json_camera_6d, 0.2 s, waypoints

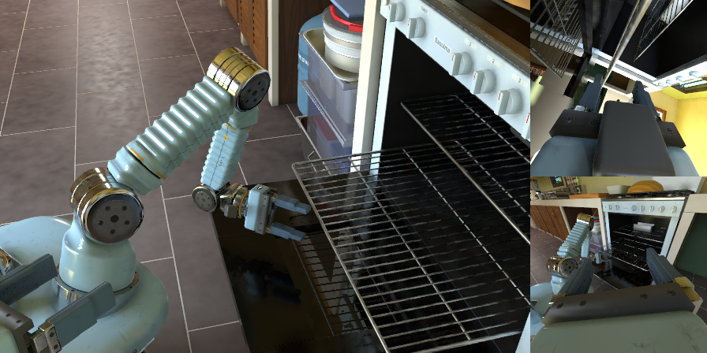R -210 117 651, 60 -40 69, 79 20 -58, 94. L 78 100 1299, 90 28 -33, 14 -91 -39, 56. Camera 1266, -1 -82 -57
{"right": {"position": [-0.210, 0.117, 0.651], "rotation": [-0.092, -0.892, -0.442, 0.791, 0.204, -0.576], "gripper": 0.094}, "left": {"position": [0.078, 0.100, 1.299], "rotation": [0.413, -0.303, 0.859, 0.142, -0.910, -0.390], "gripper": 0.056}}

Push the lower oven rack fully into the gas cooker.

{"right": {"position": [-0.210, 0.116, 0.651], "rotation": [-0.094, -0.892, -0.442, 0.791, 0.203, -0.577], "gripper": 0.094}, "left": {"position": [0.087, 0.115, 1.304], "rotation": [0.425, -0.452, 0.784, 0.066, -0.849, -0.525], "gripper": 0.056}}
